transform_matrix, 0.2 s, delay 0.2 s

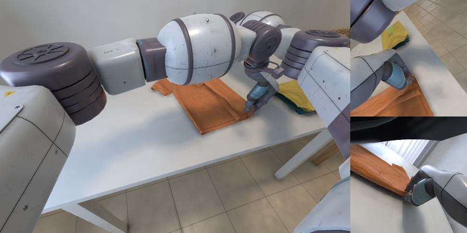R 835 -544 839, 5 37 -93, 14 92 37, 0, tips 23 50 152, 30 71 154, 6 70 154. L 466 -490 839, 3 20 -98, 16 97 20, 0, tips 19 -52 151, 25 -69 154, 6 -65 153. Base. Head -30 46. Camera 250 -41 1222, 60 -35 -72, -50 -86 0
right matrix: -0.988 0.142 0.054 0.835 0.152 0.917 0.368 -0.544 0.003 0.372 -0.928 0.839; gripper: 0.000; thumb: 0.023 0.050 0.152; index: 0.030 0.071 0.154; middle: 0.006 0.070 0.154
left matrix: -0.987 0.157 0.027 0.466 0.159 0.967 0.199 -0.490 0.005 0.201 -0.980 0.839; gripper: 0.000; thumb: 0.019 -0.052 0.151; index: 0.025 -0.069 0.154; middle: 0.006 -0.065 0.153
base: 0.000 0.000 0.000
head: -0.526 0.801

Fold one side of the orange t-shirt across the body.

right matrix: -0.988 0.142 0.053 0.834 0.151 0.918 0.365 -0.553 0.004 0.369 -0.929 0.835; thumb: 0.026 0.080 0.138; index: 0.029 0.049 0.145; middle: 0.006 0.060 0.150
left matrix: -0.987 0.156 0.031 0.464 0.159 0.966 0.206 -0.500 0.002 0.208 -0.978 0.835; thumb: 0.026 -0.080 0.138; index: 0.029 -0.046 0.144; middle: 0.007 -0.057 0.148
